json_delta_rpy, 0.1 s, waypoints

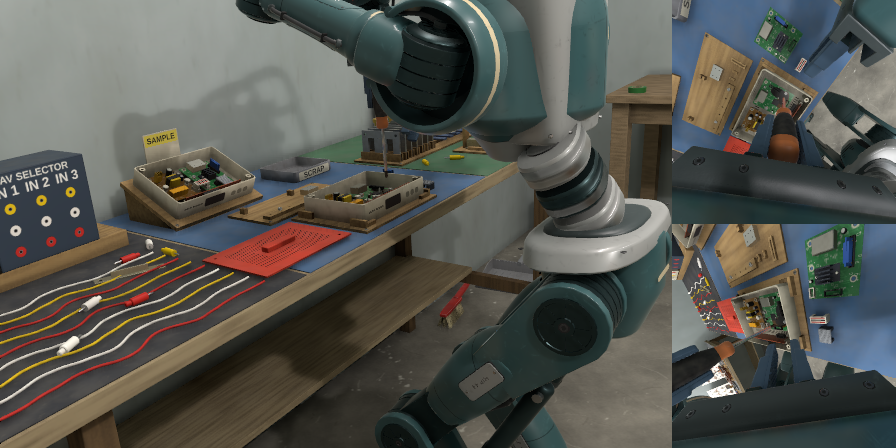R 344 -184 117, 0 67 -74, 0 -74 -67, 19. L 351 -91 197, -1 -1 -100, -95 -30 1, 29. Base. Camera -393 971 376, 61 -73 -31, -78 -62 -8

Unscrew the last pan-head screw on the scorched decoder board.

{"right": {"position": {"x": -0.5, "y": 0.7, "z": -0.6}, "rotation": {"roll": -0.2, "pitch": 0.0, "yaw": 0.1}}, "left": {"position": {"x": -3.4, "y": -2.1, "z": -1.0}, "rotation": {"roll": -0.8, "pitch": -0.5, "yaw": -49.2}, "grip": 0.00}, "base": {"forward": 0.0, "left": -0.1, "turn_left": 0.0}}
